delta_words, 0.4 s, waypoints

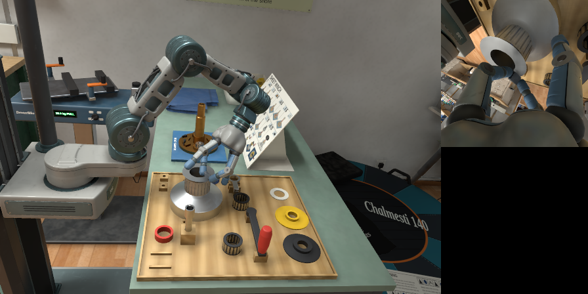R 23 561 807, -45 79 -41, 67 1 -74, 20, tips 0 -19 157, 97 0 156, 0 20 157, -98 0 155. Base. Camera 1550, 5 50 87, 99 -10 0

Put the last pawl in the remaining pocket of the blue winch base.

R right 0 tipaway 0 open 10t500493500i502500499m500506500r498500499 B500500500
